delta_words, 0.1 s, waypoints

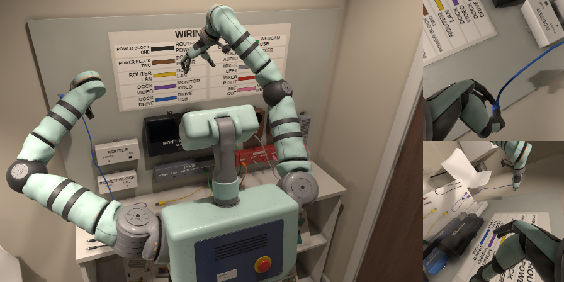R -41 301 1087, 13 84 53, -98 19 -6, 81, tips 13 -10 103, 18 89 104, 3 90 105. L -485 375 972, -90 40 14, -16 0 -99, 5, tips 15 -26 91, 15 -50 92, 5 -38 52. Base. Camera 921, 0 48 88, 100 -1 0

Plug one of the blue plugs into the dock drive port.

R away 1 tipaway 0t500500500i500500500 L near 8 tipright 1 close 5t501489495i502510494m500500500 B500500500
